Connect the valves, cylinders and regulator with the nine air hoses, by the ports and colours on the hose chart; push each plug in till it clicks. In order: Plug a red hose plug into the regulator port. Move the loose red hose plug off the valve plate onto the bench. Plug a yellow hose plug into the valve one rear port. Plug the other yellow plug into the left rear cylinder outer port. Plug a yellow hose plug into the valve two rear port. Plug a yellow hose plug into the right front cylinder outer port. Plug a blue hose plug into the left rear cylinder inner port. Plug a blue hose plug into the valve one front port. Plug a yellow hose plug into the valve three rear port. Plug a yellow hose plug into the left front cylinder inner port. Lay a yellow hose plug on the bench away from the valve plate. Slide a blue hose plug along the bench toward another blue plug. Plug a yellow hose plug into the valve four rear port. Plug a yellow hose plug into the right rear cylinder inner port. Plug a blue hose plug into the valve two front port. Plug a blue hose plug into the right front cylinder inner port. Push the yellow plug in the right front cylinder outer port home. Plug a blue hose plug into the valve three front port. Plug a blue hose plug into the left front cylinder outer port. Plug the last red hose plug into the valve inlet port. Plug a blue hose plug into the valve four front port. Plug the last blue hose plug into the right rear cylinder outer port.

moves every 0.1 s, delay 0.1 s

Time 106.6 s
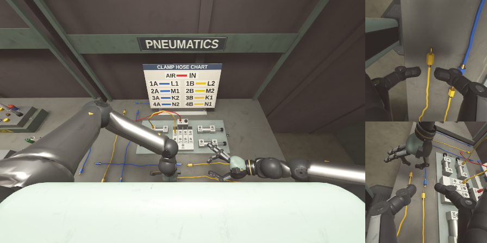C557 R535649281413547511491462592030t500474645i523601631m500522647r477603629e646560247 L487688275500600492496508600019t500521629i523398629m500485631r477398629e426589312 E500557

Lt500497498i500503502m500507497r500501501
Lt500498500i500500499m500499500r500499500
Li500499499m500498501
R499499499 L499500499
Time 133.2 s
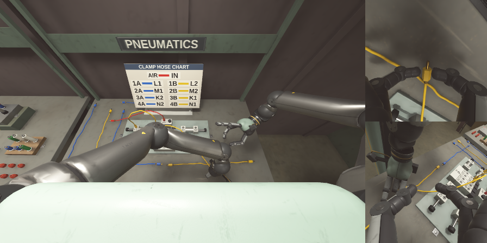C557 R561649315425547454435461566030t500475645i523602629m500523646r477603629e628561289 L550699287510599507420512441016t500517629i523398629m500484630r477397629e475601298 E500557

L499499499
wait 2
L500503499496501497500e496498503
L501507499493501495500
L500510500495501496500
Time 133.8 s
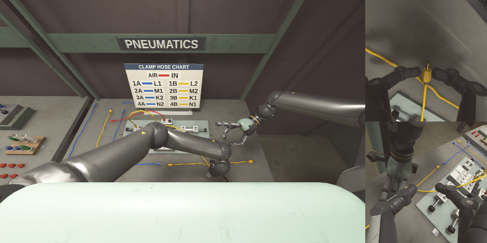C557 R561649315425547454435461566030t500475645i523602629m500523646r477603629e628561289 L550700286511599505420512442016t500517629i523398629m500484630r477397629e475600298 E500557

L499511499
L499506498
L499501498
hold
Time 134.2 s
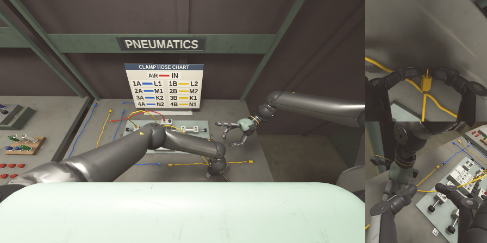C557 R562649315425547453435462566030t500475645i523602629m500523646r477603629e628562289 L551704286515599500420512442016t500517629i523398629m500484630r477397629e473602297 E500557

hold
hold
hold
L499499500
L498500500
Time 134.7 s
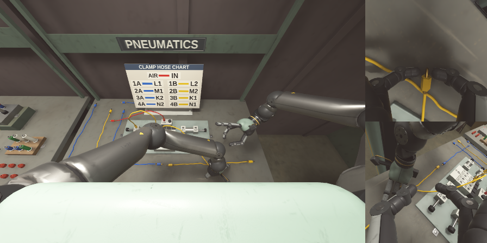C557 R561649315425547453435462566030t500475645i523602629m500523646r477603629e628562289 L551704286515599500420512442016t500517629i523398629m500484630r477397629e473602298 E500557

hold
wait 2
L499500499
L500502498
hold
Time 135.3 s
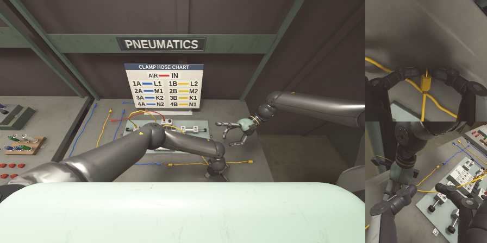C557 R561649315425547453435461566030t500475645i523602629m500523646r477603629e628562289 L550704287515599501420512442016t500517629i523398629m500484630r477397629e472602298 E500557

hold
Lt500500501
hold
Rr500497502
Rr500490508
Rr500482513
Rr500483511 Lt500501502
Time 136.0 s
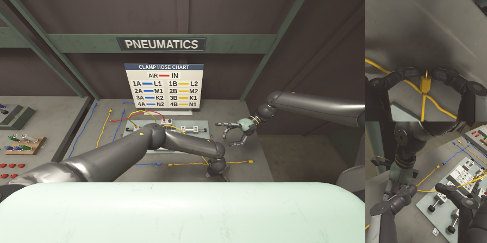C557 R562649315425547453435462566030t500475645i523602629m500523646r477597634e628562289 L551705286515599500420512442015t500517628i523398629m500484630r477397629e473602297 E500557

Rr500481511
Rr500482509
Rr500484506
hold
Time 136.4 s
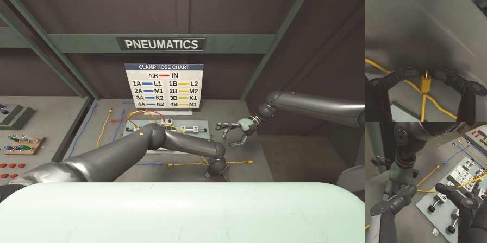C557 R562649315425547453435462566030t500475645i523602629m500523646r477574647e628562289 L551705286515599500420512442015t500517629i523398629m500484630r477397629e473602297 E500557

Rr500493502 Lt500502501
Rr500492501
Rr500492501
Rr500493500 Lt500502502
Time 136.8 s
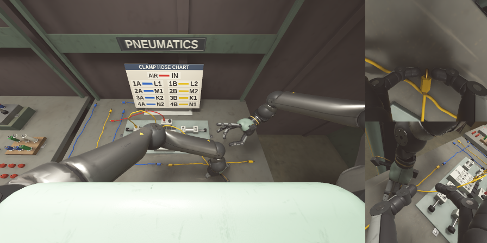C557 R562649315425547453435462566030t500475645i523602629m500523646r477562650e628562289 L551705287515599500420512442015t500517629i523398629m500484630r477397629e473602297 E500557

Rr500493500
Rr500493500
Rr500493500
Rr500493499
R498499499r500494499
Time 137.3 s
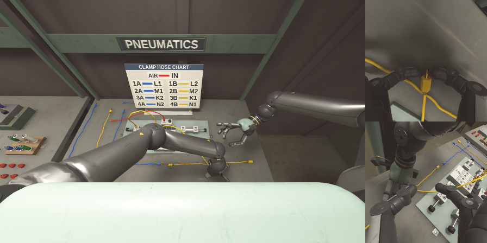C557 R562649315425547453435461566030t500475645i523602629m500523646r477552650e628562289 L551704287515599500420512442015t500517629i523398629m500484630r477397629e473602297 E500557

Rr500494499
Rr500494498
Rr500494498
Rr500494498
Rr500496499 Lt500497500m500503500
Lt500496500m500505500
Lt500496500
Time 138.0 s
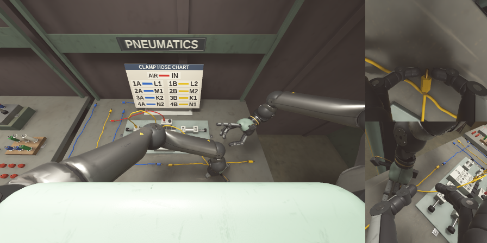C557 R561649315425547453435462566030t500475645i523602629m500523646r477539647e628562289 L551704287515599500420512442015t500517629i523398629m500485630r477397629e473602297 E500557

Lt500496500m500505500
Lm500505500
Lt500497500m500505500
Lt500497500m500505500
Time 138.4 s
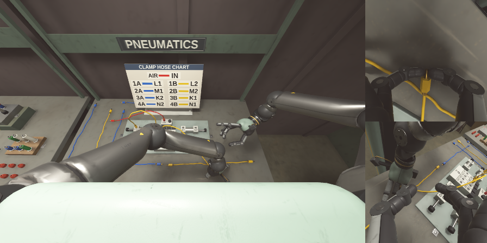C557 R561649315425547453435461566030t500475645i523602629m500523646r477538647e628562290 L551705286515599500420512442003t500512629i523398629m500491631r477397629e473602297 E500557

Lt500498499i500500501m500505497
Lt500491494i500503503m500516489r500504503
Lt500485489i500506505m500524479r500506505
L499494499t500487490i500506505m500521483r500506505
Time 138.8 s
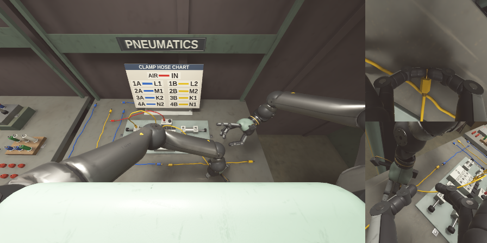C557 R561649315425547454435461566030t500475645i523602629m500523646r477538647e628562290 L551705287515599501420512442000t500511628i523398630m500494630r477398630e473602297 E500557

L498483499500501500500t500485490i500506505m500523483r500506505
L494476500501505500500i500506505m500523482r500506505
L489474501503512501500t500485490i500507505m500524482r500507505
R493500495 L483475501505520501500t500484489i500506504m500524480e492481518
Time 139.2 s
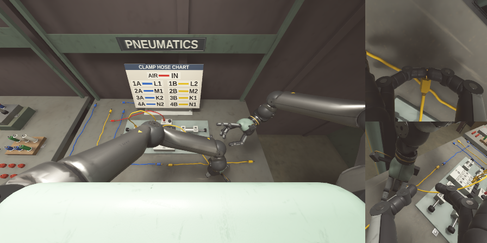C557 R561649315425547453435461566030t500475645i523602629m500523646r477538647e628562289 L550699286515599501418513444000t500510628i523405636m500494630r477405636e471600300 E500557

R483503488 L479479501505525501500e490479519
R475505484 L475481501506528502500t500484488i500505503m500526478r500504502e488479518
R473505483 L475482501506529502500t500483488i500505503r500504502e488479516
R473505482 L476483502506529502500t500483487i500505503m500527477r500505503e489478515
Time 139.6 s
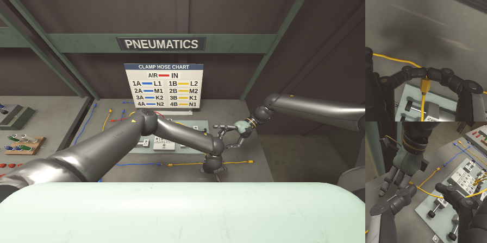C557 R555651311425547453435462566030t500475645i523602629m500523646r477538647e629564287 L541689287514599504404515477000t500510628i523411640m500494630r477412640e466592307 E500557

R473505483 L476483502506529502500i500504502r500505503e489477514
R473505483 L476483502506528503500e489478513
R473505483 L475483502506528503500i500503501e490476512
R474505483 L476483501505528503500i500503501
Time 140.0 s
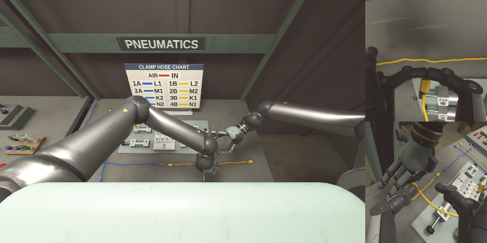C557 R544653304425547453435462566030t500475645i523602629m500523646r477538647e630568286 L531682288514599507403512522000t500510628i523417643m500494630r477417643e461582314 E500557

R473504483 L476482501505529504500i500503501r500501500
R473505483 L475483502506528504500i500503501
R473505483 L476482502506528504500
R479504487 L481486501504522503500r500503501
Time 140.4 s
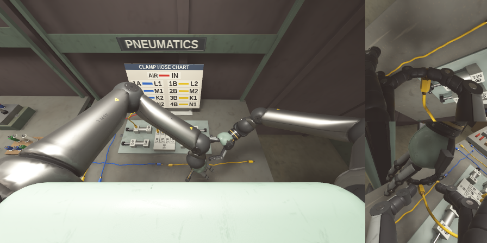C557 R533656297425547453435462566030t500475645i523602629m500523646r477538647e629572285 L521674289513599510421505561000t500510628i523421644m500494630r477419644e456572318 E500557

R490501493 L490494500502510501500
hold
L500499499500500501500
hold
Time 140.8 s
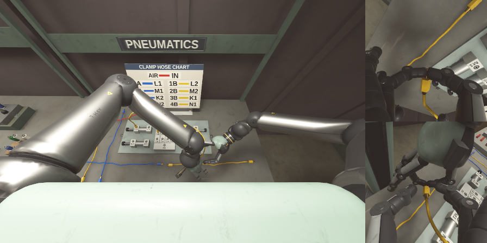C557 R528657294425547454435462566030t500475645i523602629m500523646r477538647e628574286 L516671290513598511435500576000t500510628i523422645m500494630r477422645e454567320 E500557

hold
hold
hold
hold
